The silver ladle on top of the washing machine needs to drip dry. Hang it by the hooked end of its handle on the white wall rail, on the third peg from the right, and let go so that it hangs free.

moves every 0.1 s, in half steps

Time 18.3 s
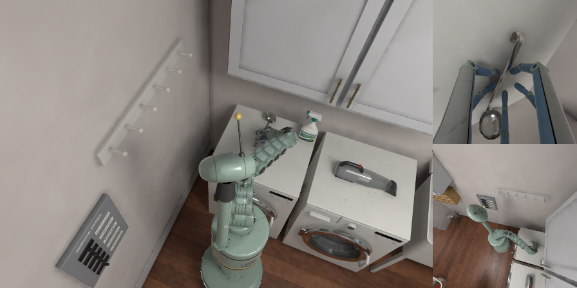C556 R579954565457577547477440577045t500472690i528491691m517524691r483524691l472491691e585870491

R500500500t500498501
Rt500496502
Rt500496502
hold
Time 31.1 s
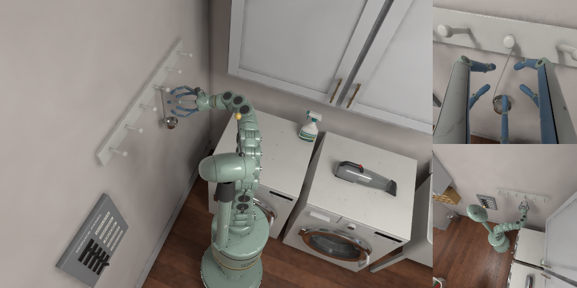C556 R455804513409532526541569559075t500457691i541487691m525535691r474535691l459487691e537776441

R568484480
R562486481
R552488485
R541490490
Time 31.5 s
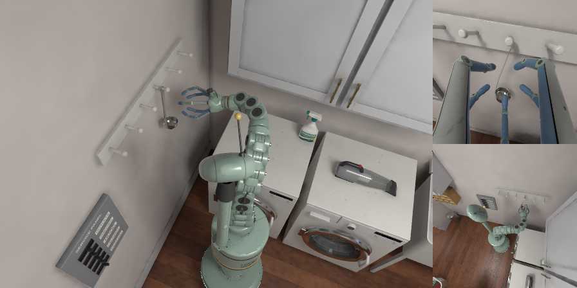C556 R468800508409532526541569559075t500457691i541487691m526535691r474535691l458486691e545775436

R526494493
hold
hold
hold
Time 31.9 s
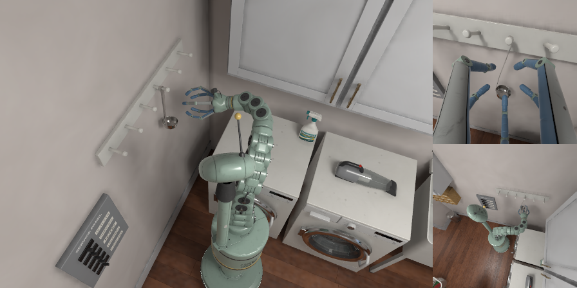C556 R472799507409533525541569559075t500457691i541487691m526535691r474535691l458486691e547775436

hold
hold
hold
hold
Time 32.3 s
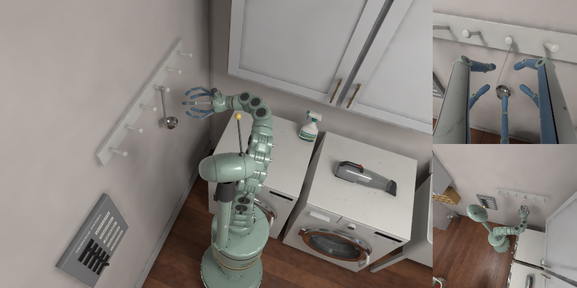C556 R472799508409533525541569559075t500457691i541487691m526535691r474535691l458486691e547775436

hold
hold
hold
hold
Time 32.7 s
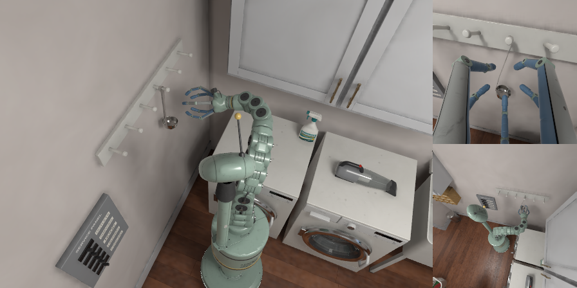C556 R472799507409533525541569559075t500457691i541487691m526535691r474535691l458486691e547775436

done
